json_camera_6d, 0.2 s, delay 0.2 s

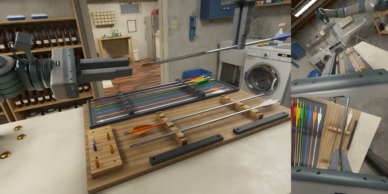R 297 -166 521, 8 91 41, 45 34 -83, 7. L -51 -76 418, 93 -14 33, 32 72 -61, 24. Base. Camera 373, -7 -91 -42
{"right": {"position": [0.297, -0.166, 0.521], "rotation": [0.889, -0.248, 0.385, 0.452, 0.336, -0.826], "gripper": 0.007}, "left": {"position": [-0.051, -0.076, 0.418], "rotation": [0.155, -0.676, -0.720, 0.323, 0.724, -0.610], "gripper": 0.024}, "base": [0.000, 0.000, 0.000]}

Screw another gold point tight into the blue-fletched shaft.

{"right": {"position": [0.298, -0.166, 0.522], "rotation": [0.419, -0.403, 0.814, 0.905, 0.114, -0.409], "gripper": 0.000}, "left": {"position": [-0.092, -0.028, 0.425], "rotation": [0.346, -0.937, -0.038, 0.440, 0.198, -0.876], "gripper": 0.024}, "base": [0.000, 0.000, 0.000]}
